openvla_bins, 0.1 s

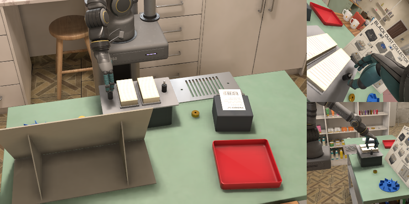R -148 -59 1358, 1 77 64, 19 62 -76, 37, tips 13 15 105, 20 64 106, 5 65 105. Base. Camera 1748, 0 -77 -64

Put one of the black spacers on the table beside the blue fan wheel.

128 134 132 128 128 128 54 128 131 128 128 124 128 128 125 128 128 128 128
